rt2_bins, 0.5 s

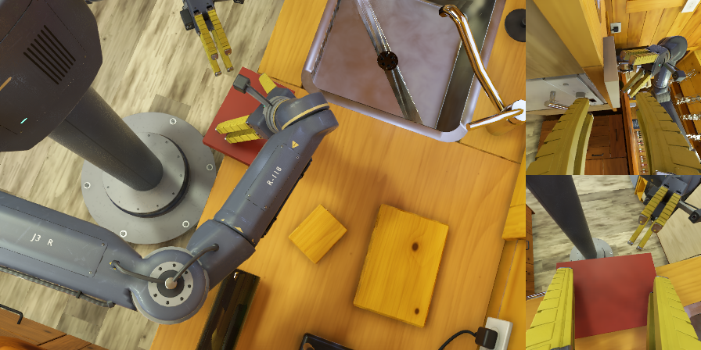R 339 219 49, -59 4 -81, 6 100 0, 110. L 230 283 13, 84 -54 0, 0 0 100, 71. Camera 545 -32 1002, -9 16 -98, 81 58 2

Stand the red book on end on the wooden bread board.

0 128 128 112 128 127 123 0 128 128 128 128 128 128 93
